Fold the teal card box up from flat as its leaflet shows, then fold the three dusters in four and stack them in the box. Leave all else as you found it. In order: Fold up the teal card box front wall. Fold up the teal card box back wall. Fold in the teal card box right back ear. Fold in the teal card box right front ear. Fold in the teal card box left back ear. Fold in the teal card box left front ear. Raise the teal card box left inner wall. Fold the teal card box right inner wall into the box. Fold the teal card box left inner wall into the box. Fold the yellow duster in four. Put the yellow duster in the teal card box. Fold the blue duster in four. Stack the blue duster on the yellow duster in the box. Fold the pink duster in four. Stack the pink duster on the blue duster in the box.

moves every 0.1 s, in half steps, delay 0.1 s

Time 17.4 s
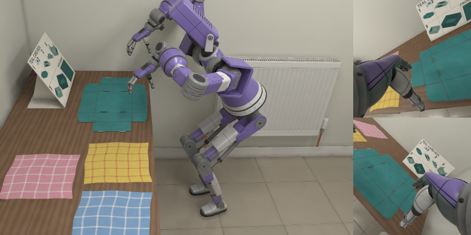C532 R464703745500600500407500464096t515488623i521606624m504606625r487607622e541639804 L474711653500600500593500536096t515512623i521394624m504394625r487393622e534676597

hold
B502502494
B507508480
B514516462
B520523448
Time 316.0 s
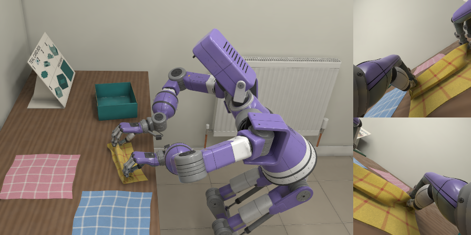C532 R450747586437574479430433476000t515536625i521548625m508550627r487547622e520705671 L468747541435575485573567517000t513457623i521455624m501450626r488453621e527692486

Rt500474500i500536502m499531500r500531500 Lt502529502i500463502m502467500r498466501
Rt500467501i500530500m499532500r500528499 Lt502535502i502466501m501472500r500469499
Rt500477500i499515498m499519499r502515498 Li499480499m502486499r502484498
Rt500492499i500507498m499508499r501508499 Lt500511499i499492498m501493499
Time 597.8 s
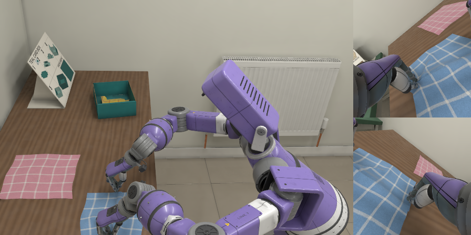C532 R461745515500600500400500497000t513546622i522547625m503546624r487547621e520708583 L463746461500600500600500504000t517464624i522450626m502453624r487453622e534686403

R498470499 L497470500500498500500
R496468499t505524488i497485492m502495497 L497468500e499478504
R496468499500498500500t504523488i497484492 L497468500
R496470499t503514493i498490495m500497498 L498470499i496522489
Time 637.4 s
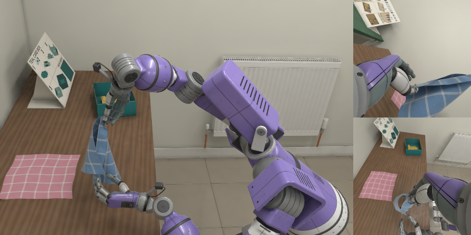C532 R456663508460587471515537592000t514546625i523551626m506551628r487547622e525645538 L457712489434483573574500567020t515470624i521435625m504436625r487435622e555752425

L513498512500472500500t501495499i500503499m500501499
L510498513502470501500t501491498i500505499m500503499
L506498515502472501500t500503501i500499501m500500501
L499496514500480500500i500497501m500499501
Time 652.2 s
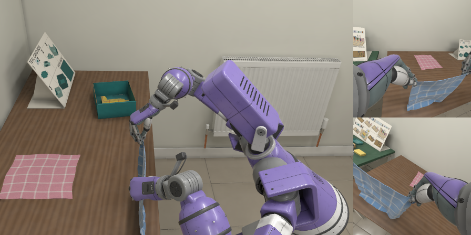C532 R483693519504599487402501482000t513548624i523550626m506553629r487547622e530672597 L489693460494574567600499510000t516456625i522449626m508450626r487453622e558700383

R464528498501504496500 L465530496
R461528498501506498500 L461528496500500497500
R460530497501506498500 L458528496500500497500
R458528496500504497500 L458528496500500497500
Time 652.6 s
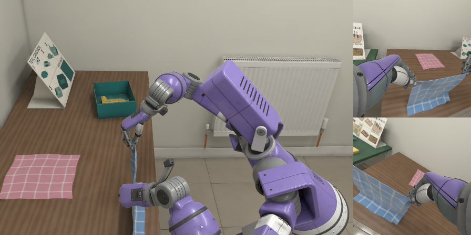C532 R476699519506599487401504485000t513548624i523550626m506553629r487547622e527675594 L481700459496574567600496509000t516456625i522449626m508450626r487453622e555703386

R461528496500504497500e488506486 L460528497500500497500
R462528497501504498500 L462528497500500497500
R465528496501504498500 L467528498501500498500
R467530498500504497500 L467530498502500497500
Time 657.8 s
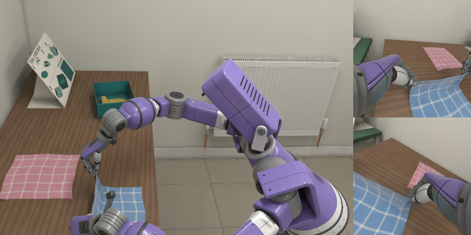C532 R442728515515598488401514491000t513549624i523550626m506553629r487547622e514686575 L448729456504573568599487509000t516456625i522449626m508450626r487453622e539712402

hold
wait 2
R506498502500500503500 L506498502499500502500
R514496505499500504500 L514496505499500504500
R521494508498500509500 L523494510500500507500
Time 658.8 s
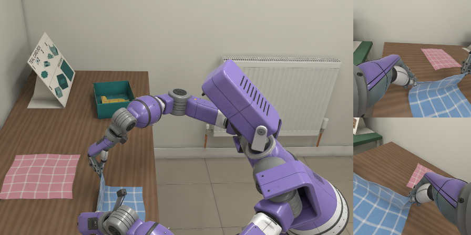C532 R449727518506599487401505490000t513549624i523550626m506553629r487547622e519687585 L455727458498574567599495509000t516456625i522449626m508450626r487453622e545715396

R532498507497500510500 L534500505500500510500
R535500504498500513500 L535502504500500513500
R535502504499500514500e522502534 L535502504499500514500
R536504502499500514500e522500531 L535502504498500516500
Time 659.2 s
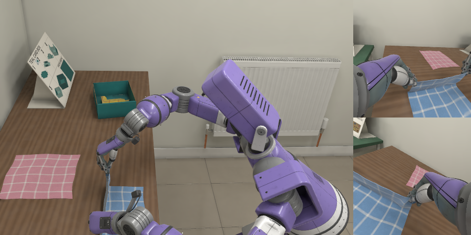C532 R455727519497599486401496490000t513548624i523550626m506553629r487547622e523688592 L461727459490574566599504510000t516456625i522449626m508450626r487453622e553717391

R535504504498500516500 L533504502498500516500
R535508504498500516500 L533506502498502516500
R532512504498500516500 L532510504498502516500
R528514503498500516500 L528512503495500516500e533502482
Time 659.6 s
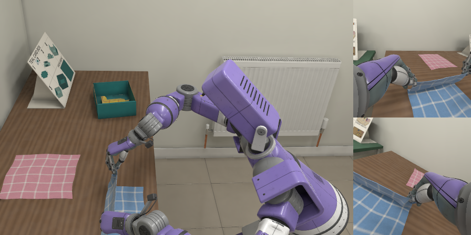C532 R461728519487598485401486491000t513548624i523549625m506553629r487547622e526689597 L467728460483574565599514509000t515457625i522450626m508450626r487453622e558718388

R526518502500500517500 L525518504494498518500
R526524502500500517500 L525524504494498518500
R526528502498500519500 L525528504494500518500
R523528502498500519500 L525526504492500517500
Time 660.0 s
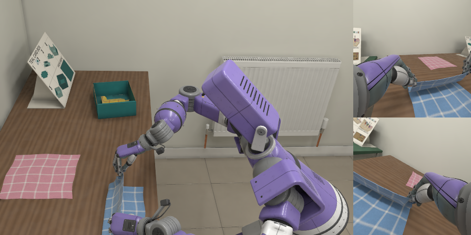C532 R467732520473595484405472491000t513548624i523549625m506553629r487547622e531695602 L473732461472573562595529509000t515457625i522450626m508450626r487453622e567720385

R523526502497500518500 L525524504492498517500
R526526502497500518500 L525526504492496517500
R526524502500500517500 L525524504492498517500
R524526501500500517500e513522510 L525524504492498517500
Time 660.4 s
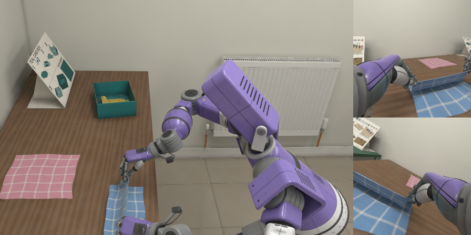C532 R472737520461590482409459491000t513548624i523549625m506553629r487547622e534701604 L478737461462573557591541509000t515457625i522450626m508450626r487453622e574725385

R523526502498500516500e514522508 L523524502492496517500
R525526504498500516500e514524508 L524524505492496517500
R523524502498500516500 L522524504494498515500
R519520502498500513500 L519520502493498512500
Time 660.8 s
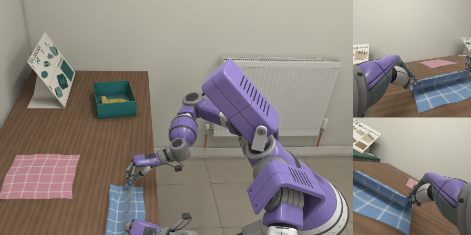C532 R477742521450585482415448492000t513548624i523549625m506553629r487547622e537705606 L483742462452571552585552508000t515457625i522450626m508450626r487453622e581732386

R514514501500500510500 L514514501496498509500
R507508500 L507508500
hold
hold
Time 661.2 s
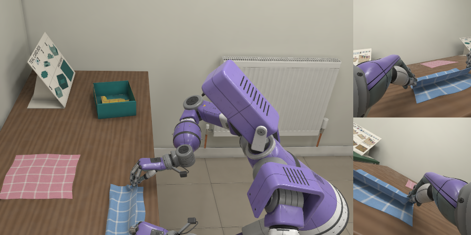C532 R479745521445582481418443492000t513548624i523549625m506553629r487547622e538708606 L485745462447569550582557507000t515457625i522450626m508450626r487453622e584735388

hold
hold
R500500500
R500500500499500502500
hold
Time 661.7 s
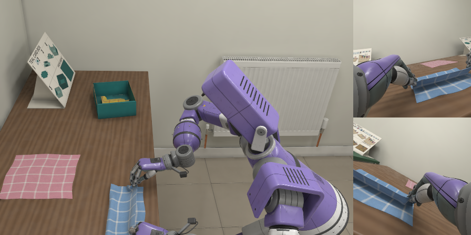C532 R479745521445582481418443492000t513548624i523549625m506553629r487547622e538708606 L485745462448569550582557507000t515457625i522450626m508450626r487453622e584735388

hold
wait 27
R504504501499500502500 L504502501499498504500
R509508502499500504500 L507506500498498506500
R513512502500500507500 L512512504497498508500
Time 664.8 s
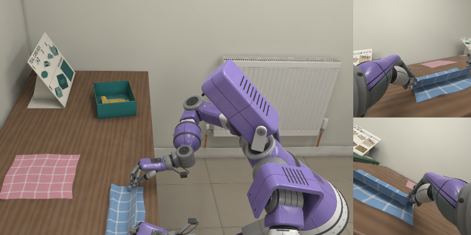C532 R480745521444580481419442492000t513548624i523549625m506553629r487547622e539709606 L486745462446568549581559508000t515457625i522450626m508450626r487453622e586736388

R516514502499500512500 L515514504496498509500
R519516502498500513500 L518516503496498512500
R520516503497500510500 L518514503496498512500
R516514502498500509500 L513512502496496509500e526520515
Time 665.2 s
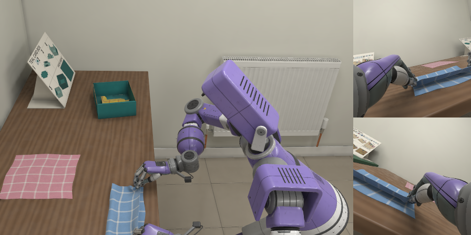C532 R483748521438576480424436493000t513548624i523549625m506553629r487547622e540712607 L488748462441566546577564507000t515457625i522450626m508450626r487453622e590740391

R512510501500500507500 L509510502497498508500e519514512
R506504499499500504500 L506506499e511506506
R503502500
hold
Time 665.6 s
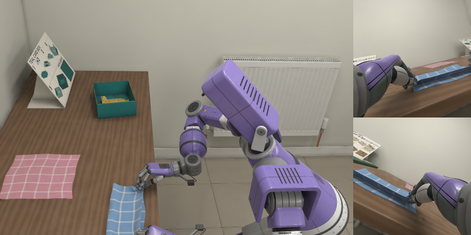C532 R485749521435573479426433493000t513548624i523549625m506553629r487547622e542715607 L490750462437564544574567507000t515457625i522450626m508450626r487453622e594743393

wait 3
R499500502
hold
R499500502
hold
hold
Rt506527486i496483491m499486492r500501500 Lt503469485i497518491m497510494r500499500
Rt504510495i498494497m499496496r500507500 Lt501487495i499504498m496502497r500493500
Rt503491500i499510501m500502496r500510500 Lt500504498i500493500m497491499r500488500
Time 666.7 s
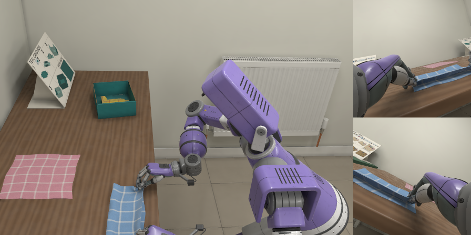C532 R485750522435573479426433493000t512548624i523549625m504553628r487547622e542715607 L490750462437564545574567507000t515457625i522450626m508451626r487453622e594743393

Rt504484501i499514502m501509498r500512500 Lt500510500i500488501m498487500r500486500
Rt504481501i499515500m500509498 Lt500514499i499487500m499488500
Ri498510499m501509499r500506500
Rt500496500i499502499m501503500 Lt500504500i499497500m500499500
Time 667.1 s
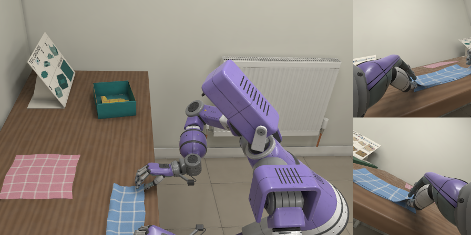C532 R485749522435573479426433493016t515532624i521563626m504562625r487561621e542715607 L490750462437564544574567507015t515467624i521438626m504437625r487438622e594743393

Ri500498500 Li500501500
Rt499502500
hold
Rt500501500m499499500
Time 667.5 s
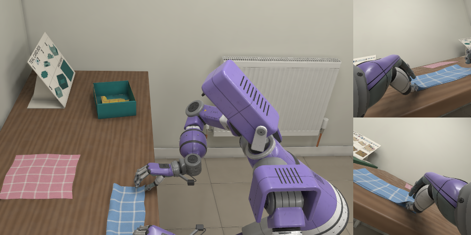C532 R485750522435573479426433493017t515531624i521563626m504563625r487563622e542715607 L490750462437564544574567507017t515469625i521437626m504437625r487437622e594743393

hold
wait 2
R504500505498496496500 L504498498
R510498510498490493500 L511498496500498497500
R516494515496482489500 L517496490
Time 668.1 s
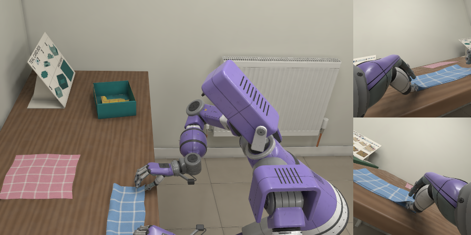C532 R485750522437574478425434492017t515531624i521563626m504563625r487563622e543714608 L491749462437564544574567507017t515469625i521437626m504437625r487437622e595743393

R518492519494478485500 L521492488501500496500
R513490520493476482500 L518488489499502494500
R505488516496478482500 L513486490497504490500
R499482514502480481500 L507480490494506488500
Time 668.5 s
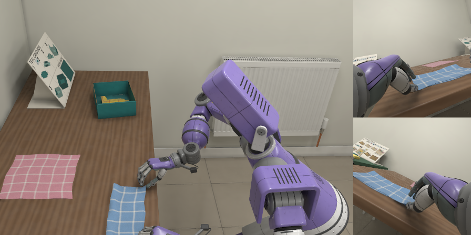C532 R489748525449579466421442482017t515531624i521563626m504563625r487563622e552706616 L495748460440567544576564506017t515469625i521437626m504437625r487437622e597739390

R496478512508482483500 L503478492491510486500
R494472511508482483500 L502472494488512483500
R493468510509484482500 L500468493489512482500
R491462508509484482500 L501462496489512482500
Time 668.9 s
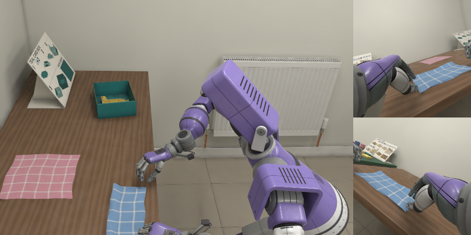C532 R488743528466587464417455468017t515531624i521563625m504563625r487563622e557697620 L496742458453577543584554495017t515469625i521437626m504437625r487437622e589721380

R491460506508484483500 L499462494489512482500
R492466504507486488500e494468498 L500466497491510486500
R493472502506490489500 L498474499494508491500
R497484500 L500484500496504495500
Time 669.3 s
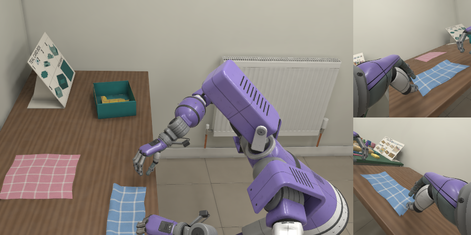C532 R487735529478592466417465458017t515531624i521563625m504563625r487563622e557690620 L496735457464584541588545486017t515469625i521437626m504437625r487437622e584712377

R500496500
hold
hold
R491498498503494500500t500494500i500505500m500506500r500506500 L496498502498506499500t500505500i500495500m500495500r500495500
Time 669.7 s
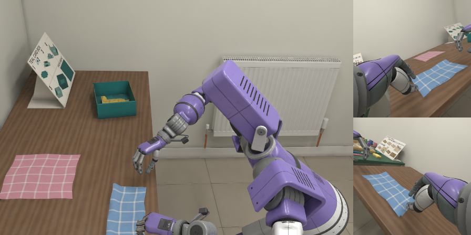C532 R487735529480592466416466457017t515531624i521563625m504563625r487563622e556690620 L496735457465585540589544485017t515469625i521437626m504437625r487437622e584711377

R482494497504486498500t500489500i500511500m500511500r500510500 L492494504495514496500t500510500i500490500m500489500r500490500
R473490492507478498500t500484500i500516500m501514500r500514500 L487490508489520494500t500515500i500485500m500486500r501490500
R467488490510472497500m500512500r500512500 L486488509486526495500t500513500i500487500m500487500r500487500
R464488488512470497500r500508500 L485488514485530494500
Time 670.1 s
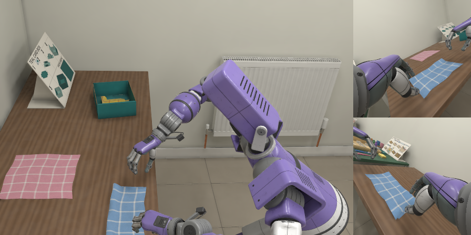C532 R483733528485593468421469447043t515518624i521576626m504575625r487575622e553688618 L495733458472588539588540473041t515481625i521425626m504425625r488427622e581710377

R462490487512470497500t500497500 L485490516486530492500
R466494485511470498500m500501500 L485492516486530492500
R470494483511470498500 L487494518485530494500
R472494481511470498500e452490464 L487494520485530494500
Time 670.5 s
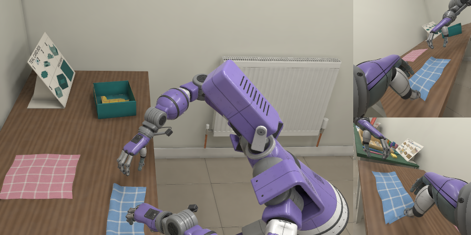C532 R476732525493596474435476428052t515513624i521580626m504580625r487581622e544684613 L492732461484593534581532451052t515487625i521420626m504419625r487419622e571711380

R470496480510470497500e453492462 L486496522485530494500
R473498480510470497500 L486498522486530492500
R476500479511470498500 L488498523488530493500
R478500479511472498500 L489498524487530498500
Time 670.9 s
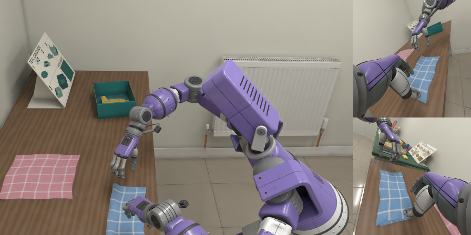C532 R470731521500598480452483414052t515513624i521580626m504580625r487581622e534683605 L490731466496596526569521431052t515487625i521420626m504419625r487419622e560712385

R481502476510472500500 L490502527486530499500
R480504473510472503500 L488504529486530502500e453496532
R480508470509474504500 L488506529488530503500e456492532
R481512468509474504500 L490512530488530503500
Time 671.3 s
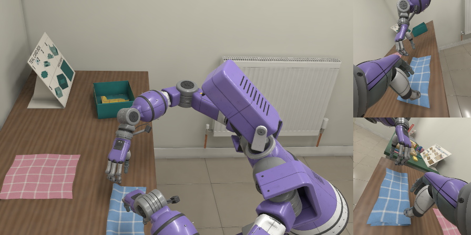C532 R466732517503599488471490405052t515513624i521580626m504580625r487581622e526684595 L488732471501599517552514416052t515487625i521420626m504419625r487419622e549712392

R484516465509474504500 L491516536488532503500
R486518465509474504500 L490516537488530503500
R490518463509474504500 L491518538486530505500
R493520462509476504500 L494520538486530505500
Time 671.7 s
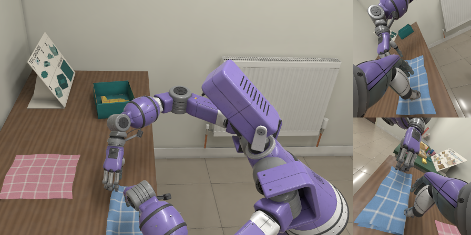C532 R463736508501600496492496400052t515513624i521580626m504580625r487581622e517686582 L485736479501600506529505404052t515487625i521420626m504419625r487419622e538711402

R498522463508478503500e477504450 L497522538488528503500
R500526463506482502500e484506458 L496526539493520502500
R503532462503488500500e486510462 L496532539497512500500
R503540460502492501500 L496540539500506500500
